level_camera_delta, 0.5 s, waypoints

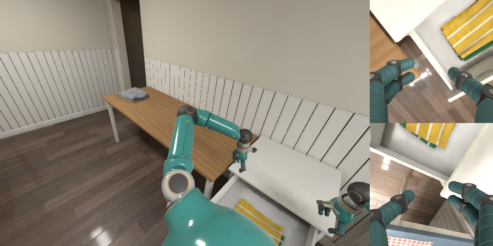R 634 663 336, 13 99 11, 25 -14 96, 49, tips 0 -34 145, 12 33 147, -12 32 147. L 342 660 630, 13 98 12, 10 11 -99, 49, tips 0 34 145, 12 -32 147, -12 -33 147. Base. Camera 1666, 2 52 85, 100 -5 0

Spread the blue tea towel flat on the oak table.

R500500500500501500501t500500500i500499500m500500500 L500500500500500500501t500500500i500500500m500499500 B500518500
